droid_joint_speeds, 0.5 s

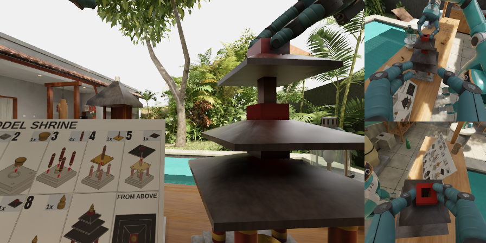R joints -2 115 32 113 -28 57 -142, 378 -221 1220, 28 71 -64, 96 -26 13, 32, tips 0 -24 145, 12 23 146, -12 26 146. L joints 83 53 -24 100 -59 79 -112, 401 26 1280, -8 -85 -53, -100 9 0, 50, tips 0 34 145, 12 -33 147, -12 -33 147. Torso joints 482. Base. Head -18 0. Camera 194 -28 1110, 95 -31 0, -31 -95 0

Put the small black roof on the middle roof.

[-0.07, -0.06, -0.08, 0.12, -0.08, -0.14, -0.06, 0.87, 0.000, 0.000, 0.000, 0.000, 0.000, 0.000, 0.000, 0.000, 0.000, 0.00, 0.00, 0.00, 0.00, 0.00, 0.00, 0.00, 0.60, 0.000, 0.000, 0.000, 0.000, 0.000, 0.000, 0.000, 0.000, 0.000, 0.000, 0.000, 0.000, 0.000, 0.00, 0.00]
